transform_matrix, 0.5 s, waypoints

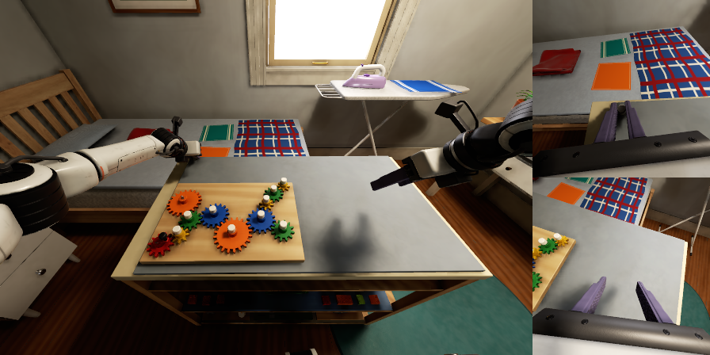R 452 -370 155, 48 4 -87, 10 -100 0, 69. L 805 237 31, 70 0 -71, 0 -100 0, 19. Base. Camera 153 -9 490, 73 -8 -68, -10 -99 0
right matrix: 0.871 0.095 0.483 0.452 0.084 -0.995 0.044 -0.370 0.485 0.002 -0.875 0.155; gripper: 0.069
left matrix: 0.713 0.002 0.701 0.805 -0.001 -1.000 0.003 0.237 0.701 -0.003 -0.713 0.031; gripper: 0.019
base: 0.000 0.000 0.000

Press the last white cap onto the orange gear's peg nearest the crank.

right matrix: 0.871 0.095 0.483 0.451 0.084 -0.995 0.044 -0.370 0.485 0.002 -0.875 0.155
left matrix: 0.689 -0.271 0.672 0.652 -0.198 -0.963 -0.185 0.226 0.697 -0.006 -0.717 0.089; gripper: 0.000
